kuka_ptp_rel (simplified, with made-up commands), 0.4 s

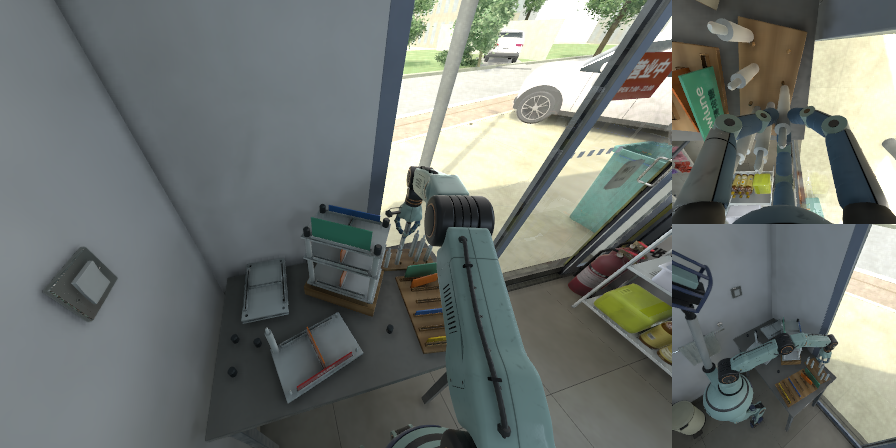R joints 26 57 47 3 69 8, 600 -293 128, 0 0 -100, 82 -57 0, 13, tips 0 -15 146, 12 6 146, -13 7 146. Torso joints 286. Base. Camera 52 183 747, 72 -24 -65, -31 -95 0

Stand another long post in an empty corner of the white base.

PTP_REL {A1 0.11, A2 -2.24, A3 -0.67, A4 -0.05, A5 2.91, A6 0.07}
GRIP(0.3)
